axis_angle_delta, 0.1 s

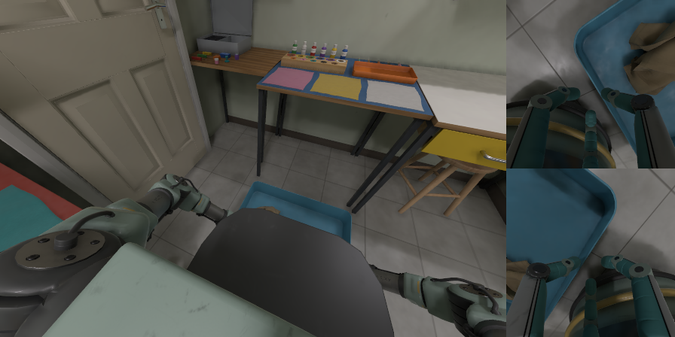R 333 -224 207, 0 1 -100, -100 1 0, 37, tips 0 -26 147, 24 13 147, -23 14 147. L 337 208 206, 0 0 -100, 100 -1 0, 37, tips 0 27 147, 23 -13 147, -23 -13 147. Base. Head 22 48. Camera 97 29 1098, 62 25 -75, 37 -93 0

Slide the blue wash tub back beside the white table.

right position: 0.0 0.0 -2.3; gripper: 3.7; thumb: 0.0 -0.1 0.0; index: 0.0 0.0 0.0; middle: 0.0 0.0 0.0
left position: 0.0 0.0 -2.3; gripper: 3.7; thumb: 0.0 0.0 0.0; index: -0.1 0.1 0.0; middle: 0.1 0.0 0.0
base: 0.0 0.0 0.0
head: -0.1 0.0
